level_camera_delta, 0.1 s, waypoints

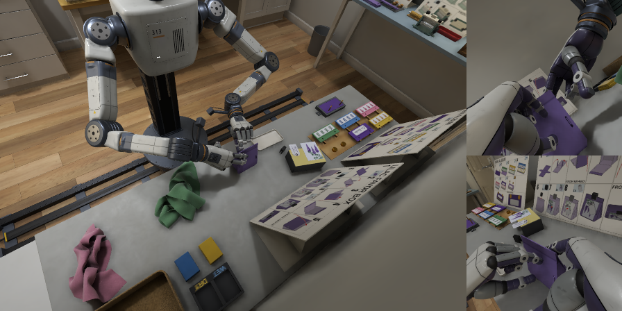R 69 720 501, 38 65 66, 87 -1 -49, 96, tips 16 -12 123, 23 108 123, 6 108 125, -10 40 66, -21 39 60. L 105 735 517, 17 59 -79, -13 81 57, 17, tips 15 -24 124, 15 -69 125, 7 -43 74, -10 -40 66, -21 -39 60. Base. Camera 802, 9 83 55, 99 -11 0

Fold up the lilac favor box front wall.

R501500500500499500500t500500501i500498501m500499500r500500500l500500500 L501502497499500500501t500500500i500499501m499501499r500500500l500500500 B500500500
